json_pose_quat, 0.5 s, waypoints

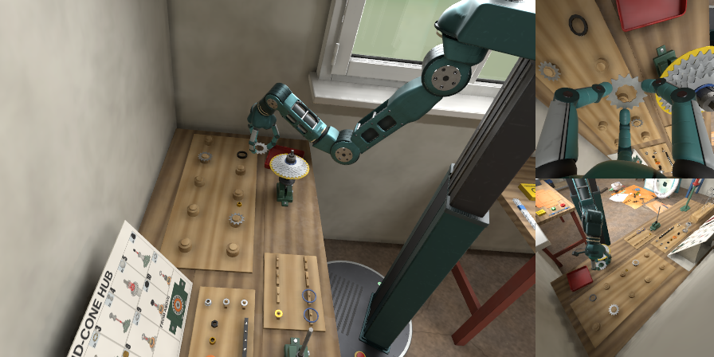R 554 2 180, 1 -1 -100, -86 50 -1, 52, tips 0 -30 151, 32 18 153, -31 18 153. Base. Camera 148 937 914, 27 -70 -66, -89 -44 11
{"arm": {"position": [0.554, 0.002, 0.180], "rotation": [0.002, -0.498, 0.867, -0.005], "gripper": 0.052, "thumb": [0.000, -0.030, 0.151], "index": [0.032, 0.018, 0.153], "middle": [-0.031, 0.018, 0.153]}, "base": [0.000, 0.000, 0.000]}

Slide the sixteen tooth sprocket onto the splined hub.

{"arm": {"position": [0.462, 0.007, 0.246], "rotation": [-0.001, -0.521, 0.854, -0.001], "gripper": 0.037, "thumb": [0.000, -0.019, 0.147], "index": [0.010, 0.006, 0.145], "middle": [-0.010, 0.006, 0.145]}}
